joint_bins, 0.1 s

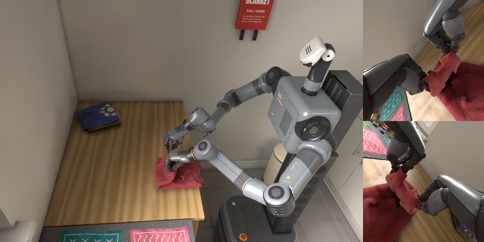R joints 28 33 -45 107 10 -62 38, 613 -54 137, 24 0 -97, 90 38 23, 0, tips 17 35 124, 24 51 125, 6 52 126, -13 47 121. L joints 52 54 -74 109 16 -51 68, 616 64 137, 24 0 -97, -90 37 -22, 0, tips 15 -36 123, 24 -51 125, 6 -51 126, -13 -48 121. Torso joints 638. Base. Camera 742 921 1156, -13 -75 -65, -99 11 8

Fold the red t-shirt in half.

123 129 127 132 120 130 130 0 128 128 128 128 128 128 128 128 128 128 128 128 123 129 128 132 118 126 132 0 128 128 128 128 128 128 128 128 128 128 128 128 128 128 128 128
